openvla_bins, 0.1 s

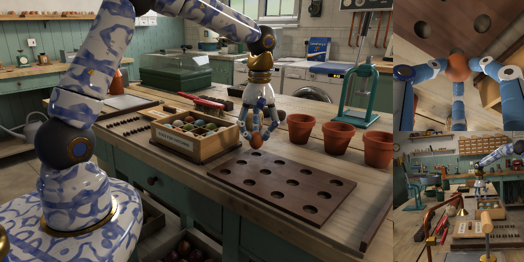R 169 8 796, 3 93 37, -79 -20 57, 34, tips 0 -26 147, 22 12 147, -20 12 146. Base. Camera 386, -2 -93 -36

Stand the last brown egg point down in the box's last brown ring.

116 114 129 128 127 128 33 128 128 128 128 128 128 128 128 128 128 128 128
